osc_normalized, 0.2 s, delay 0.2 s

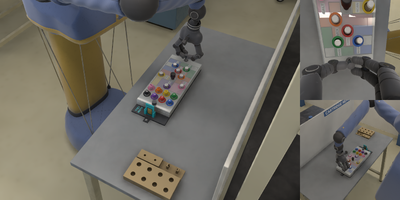R 562 137 917, -9 -1 -100, -99 -8 9, 7, tips 0 -17 158, 15 12 160, -15 13 160. Base. Camera 1200 -902 1916, -43 52 -74, 76 65 1

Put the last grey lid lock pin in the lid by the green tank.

[0.001, 0.006, -0.021, 0.003, 0.022, 0.000, 1.00, 0.000, 0.000, 0.000, 0.000, 0.000, 0.000, 0.000, 0.000, 0.000, 0.000, 0.000, 0.000]
